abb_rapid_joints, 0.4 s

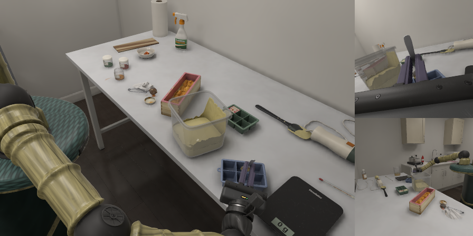R joints 42 100 60 66 34 64 54, 672 62 133, 23 96 18, 97 -22 -10, 8. Torso joints 780. Camera 521 -448 709, -9 77 -63, 99 11 0
MoveAbsJ [42.3,100.1,60.3,65.5,34.4,64.3,53.7], vmax, fine, tool0;
g_MoveTo 8.0;
Set_torso [779.5];

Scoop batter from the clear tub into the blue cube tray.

MoveAbsJ [42.2,101.4,61.0,64.2,34.9,66.3,53.7], vmax, fine, tool0;
g_MoveTo 5.2;
